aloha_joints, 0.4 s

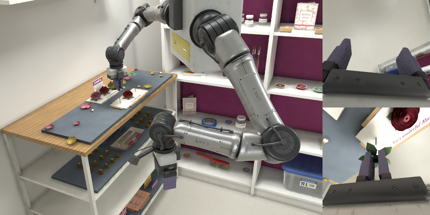R joints 28 82 -65 127 61 -67 -58, 303 -393 128, 0 0 -100, -95 -30 0, 12. L joints -22 44 1 133 42 -101 28, 267 363 112, 0 0 -100, 0 -100 0, 94. Torso joints 549. Base. Camera 462 1119 742, -22 -87 -45, -96 27 -4
[-0.378, 0.772, 0.023, 2.313, 0.733, -1.762, 0.487, 1.00, 0.497, 1.423, -1.128, 2.221, 1.057, -1.177, -1.005, 0.13, 0.549, 0.000, 0.000, 0.000]

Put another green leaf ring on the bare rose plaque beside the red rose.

[-0.377, 0.771, 0.023, 2.313, 0.732, -1.762, 0.487, 1.00, 0.458, 1.372, -1.154, 2.151, 0.998, -1.133, -1.008, 0.12, 0.549, 0.000, 0.000, 0.000]
